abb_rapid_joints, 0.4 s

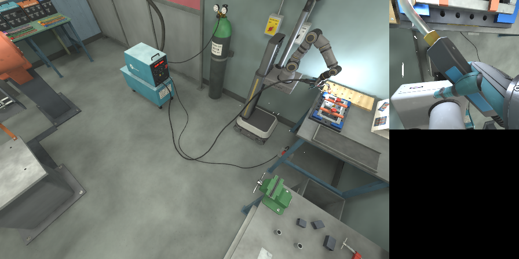R joints -8 1 -21 126 3 79 36, 265 -13 342, -66 56 -50, 20 -51 -84, 49, tips 29 9 107, 19 106 95, 4 37 79. Torso joints 561. Base. Camera 186 -1581 1325, -36 43 -83, 79 62 -2
MoveAbsJ [-7.5,0.6,-21.1,125.6,2.5,79.3,35.8], vmax, fine, tool0;
g_MoveTo 49.3;
Set_thumb [28.5,9.2,106.9];
Set_index [19.4,105.5,95.4];
Set_middle [3.9,36.6,78.7];
Set_torso [560.8];
Set_base [0.0,0.0,0.0];

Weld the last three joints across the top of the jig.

MoveAbsJ [-7.8,2.3,-20.8,123.9,1.1,81.3,37.7], vmax, fine, tool0;
g_MoveTo 34.8;
Set_thumb [31.2,31.8,105.3];
Set_index [19.0,100.9,98.5];
Set_middle [3.8,28.1,67.5];
Set_base [0.0,0.1,0.0];
